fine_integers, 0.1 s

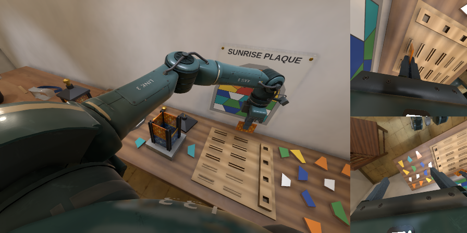R 373 -304 393, 0 0 -100, 0 100 0, 110. L 589 66 108, 0 0 -100, -92 -38 0, 3. Base. Head 39 42. Camera 94 52 521, 57 47 -67, 63 -78 0
37280,-30365,39294,4,-31411,-12,11000,58907,6609,10787,26094,-17456,-36,303,0,0,0,6817,7409

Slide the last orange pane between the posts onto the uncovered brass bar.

37264,-30338,39312,3,-31415,-5,11000,57105,8354,14387,27404,-15366,-164,3,5,-21,-2,6811,7407
